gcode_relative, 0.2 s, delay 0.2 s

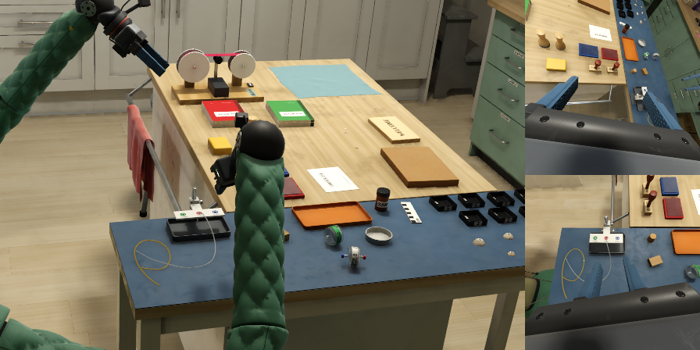R 653 179 977, -9 67 -74, 96 27 12, 35. L 562 589 1077, 71 -30 -63, -20 -95 23, 110. Camera 310 -1343 1783, 23 86 -45, 97 -22 8

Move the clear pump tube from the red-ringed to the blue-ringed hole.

T1 G91 G1 X-6.7 Y24.5 Z-27.1 A-2.7 B2.3 C0.3 S35.4
T2 G91 G1 X0.0 Y-0.1 Z0.0
